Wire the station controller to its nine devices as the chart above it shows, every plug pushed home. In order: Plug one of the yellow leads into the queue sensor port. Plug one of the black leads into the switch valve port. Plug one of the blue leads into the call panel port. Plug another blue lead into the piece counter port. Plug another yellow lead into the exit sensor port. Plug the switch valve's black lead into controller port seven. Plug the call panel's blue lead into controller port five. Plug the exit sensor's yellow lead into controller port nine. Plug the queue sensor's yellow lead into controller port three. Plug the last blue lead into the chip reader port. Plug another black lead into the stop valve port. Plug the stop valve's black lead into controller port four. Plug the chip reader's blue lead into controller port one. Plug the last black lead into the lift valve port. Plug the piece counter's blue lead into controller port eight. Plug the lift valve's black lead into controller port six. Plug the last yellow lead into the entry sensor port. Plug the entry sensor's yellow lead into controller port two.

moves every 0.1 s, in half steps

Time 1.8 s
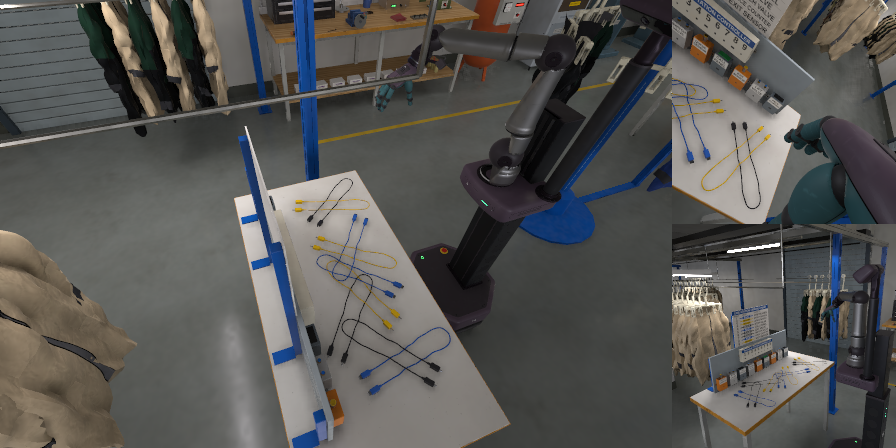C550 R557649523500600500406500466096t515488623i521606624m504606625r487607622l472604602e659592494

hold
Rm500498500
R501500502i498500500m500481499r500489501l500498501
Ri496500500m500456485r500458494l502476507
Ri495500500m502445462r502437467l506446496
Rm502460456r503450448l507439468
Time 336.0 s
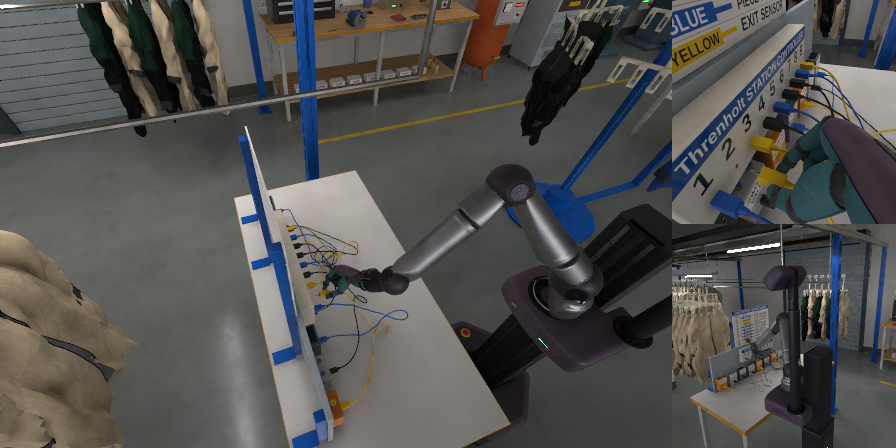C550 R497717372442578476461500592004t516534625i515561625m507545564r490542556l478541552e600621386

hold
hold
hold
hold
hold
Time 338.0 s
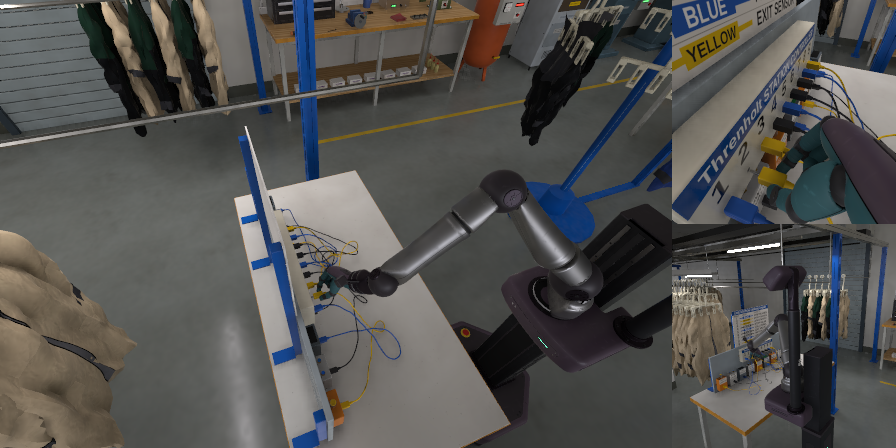C550 R492718370449583479462500592004t516534625i515561625m507545564r490543557l479541552e597624384

R492498496
R495498498
R497498499
hold
hold
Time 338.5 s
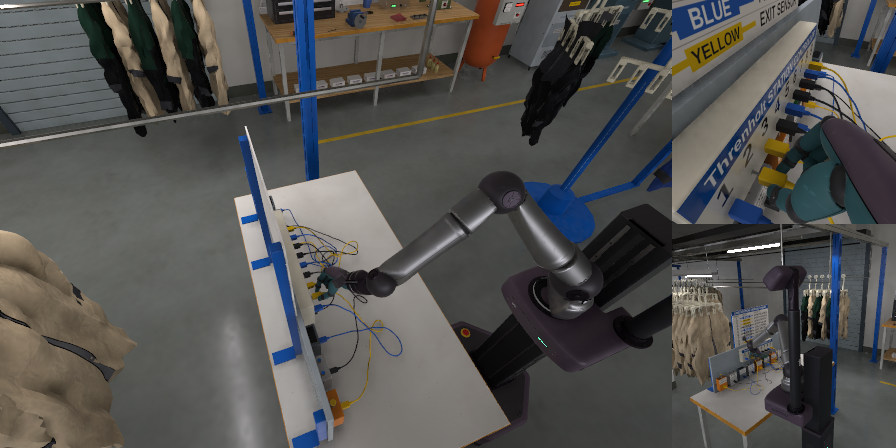C550 R491718370449583479462500592004t516534625i515561625m507545564r490543557l479541552e596625384

hold
R497498497t501509498i501490497m500499501
R494500494t502514496i503485495
R490500491t502518494i503482493m500500499
R489500491t503521492i504479491
Rt504524490i505476489r500500499l500501499
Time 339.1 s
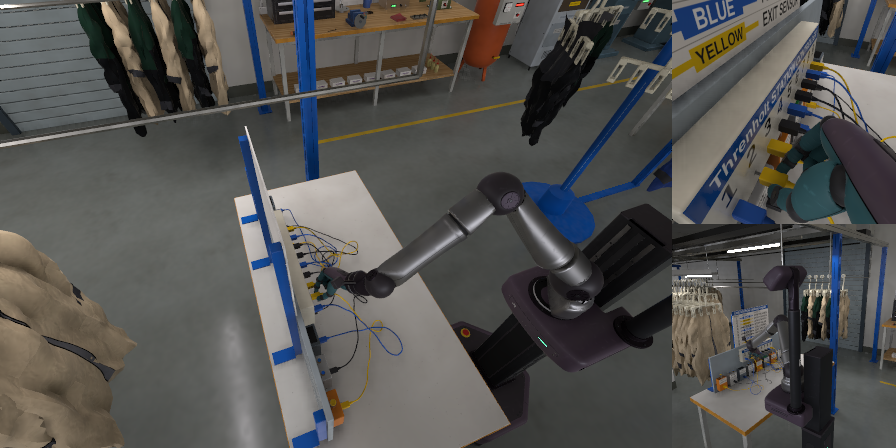C550 R490718369449583479462500593002t516535625i516560625m507545563r490543557l479541552e595625384

Rt504527488i505473488
R496498495t505530486i506470485
Rt505533484i507467483
hold
hold
R494498494
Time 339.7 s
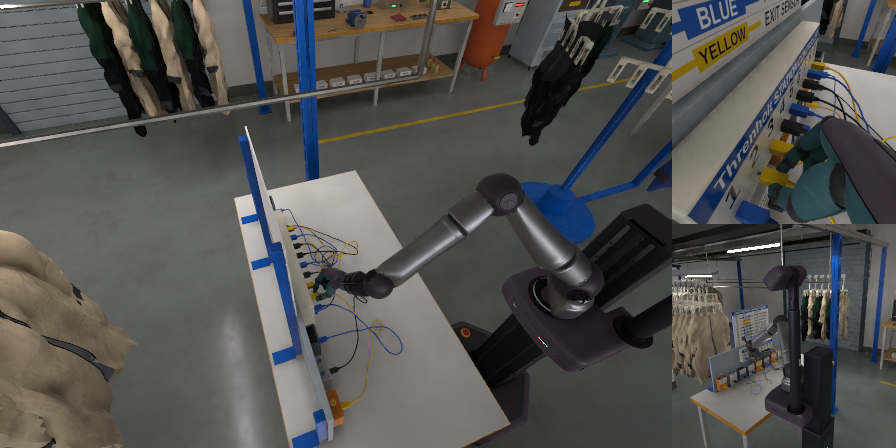C550 R489718369449583479462500593001t515536624i516560625m507545563r490543556l478542551e595626384

R490498491
R485498488
R485498486
R485498486
hold
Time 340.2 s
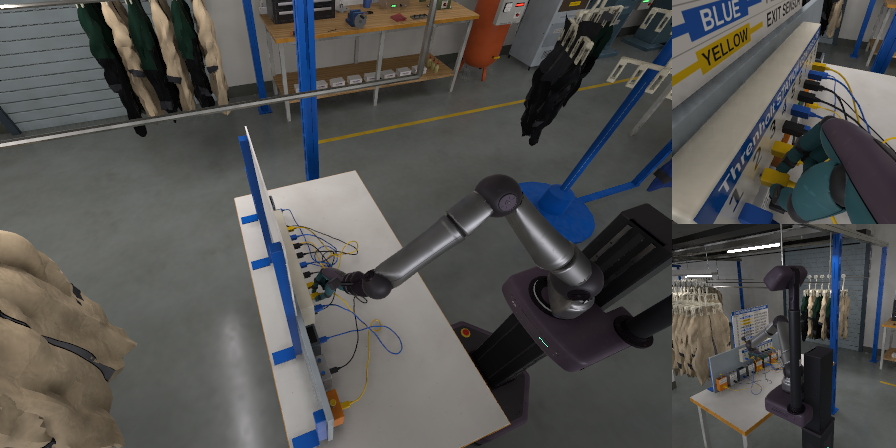C550 R488717369449583479463500593001t514536624i516560625m507545563r490543556l478542551e594627383

hold
hold
Rt508532484i507467483
hold
R497498492
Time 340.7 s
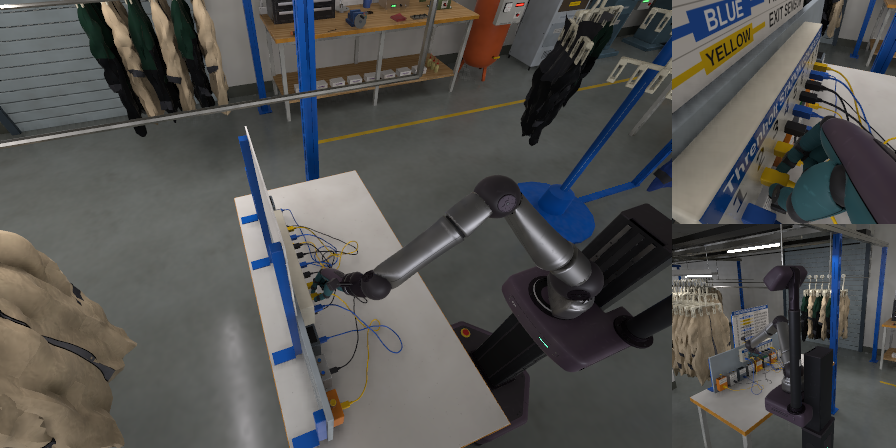C550 R488718369449583479463500593001t515536624i516560625m507545563r490543556l478542551e594627383

R501498496
R504498499
R506498500
hold
hold
